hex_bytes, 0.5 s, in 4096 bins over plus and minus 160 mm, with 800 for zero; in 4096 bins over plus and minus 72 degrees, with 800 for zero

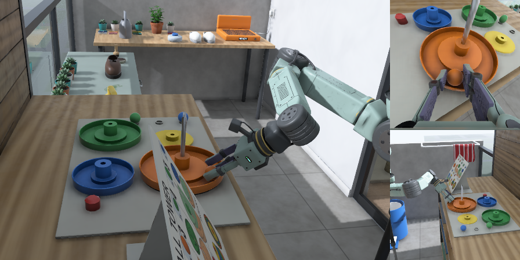R 76 495 840, -68 67 30, 29 -13 95, 34. Base. Camera 543, 3 42 91, 100 -6 0

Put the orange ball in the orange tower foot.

7ED7FB81F80080080096C800800800
